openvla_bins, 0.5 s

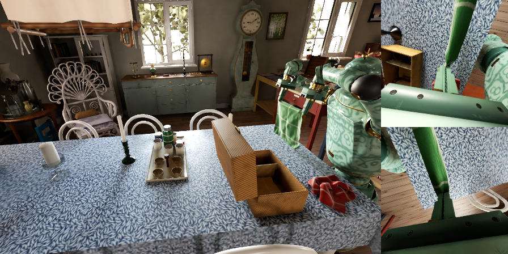R 610 -194 1214, -18 89 42, -98 -12 -17, 2. L 634 -88 992, -19 89 42, 98 13 16, 2. Base. Camera 683, -3 -90 -44

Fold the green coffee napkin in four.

128 126 127 128 128 128 6 128 126 126 128 127 130 0 128 128 128
